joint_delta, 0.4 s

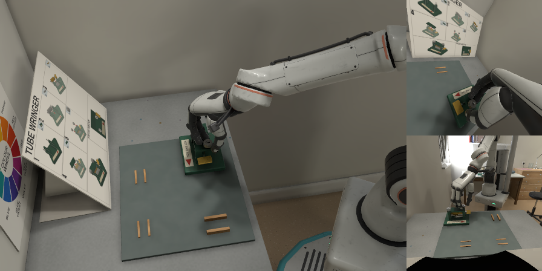R joints -9 -5 124 -45 39 46, 572 30 114, -1 -1 -100, 92 -38 -1, 30, tips 22 41 176, 34 92 178, 9 92 178, -14 58 93, -30 55 84. Torso joints 396. Base. Camera 251 732 934, 30 -63 -72, -91 -41 -2

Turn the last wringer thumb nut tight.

R567482520780387109500t500499500i500501500m500500500r500500499l500500500 B500500500
